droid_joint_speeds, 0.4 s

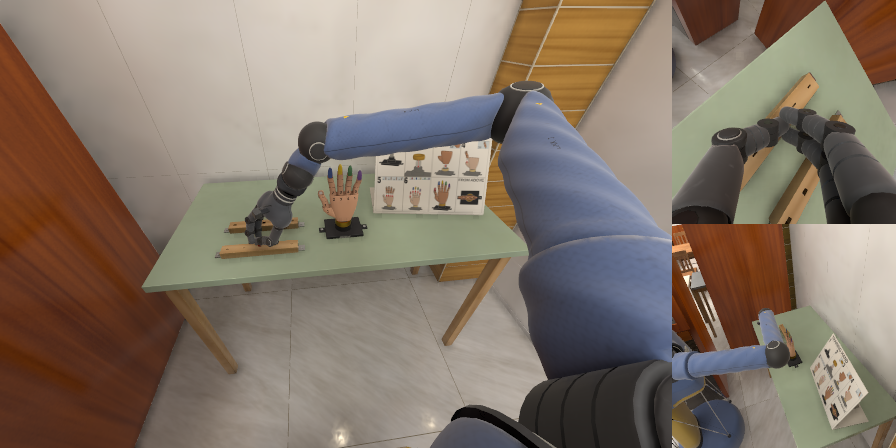R joints 101 39 -102 118 -48 1 137, 721 27 64, 17 53 -83, 81 41 43, 0, tips 0 -4 175, 15 3 176, -15 7 177. Torso joints 498. Base. Head -18 39. Camera 137 -32 564, 73 -24 -64, -32 -95 0

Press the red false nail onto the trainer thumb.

[0.19, 0.24, 0.02, 0.07, -0.09, 0.17, -0.17, 1.00, 0.000, 0.000, 0.000, 0.000, 0.000, 0.000, 0.000, 0.000, 0.000, 0.002, 0.000, 0.000, 0.000, 0.00, 0.00]
